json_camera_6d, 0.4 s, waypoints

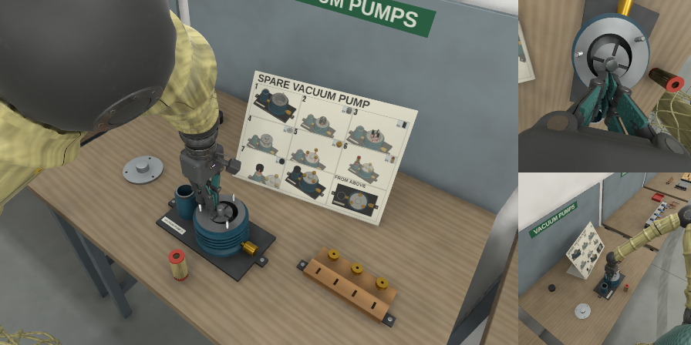R -119 60 873, -1 72 69, -60 55 -58, 3. Base. Camera 1653, 2 -71 -70
{"arm": {"position": [-0.119, 0.060, 0.873], "rotation": [0.801, 0.421, -0.426, -0.599, 0.550, -0.581], "gripper": 0.003}, "base": [0.000, 0.000, 0.000]}

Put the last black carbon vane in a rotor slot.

{"arm": {"position": [-0.120, 0.067, 0.879], "rotation": [0.800, 0.421, -0.427, -0.599, 0.550, -0.581], "gripper": 0.000}, "base": [0.000, 0.000, 0.000]}
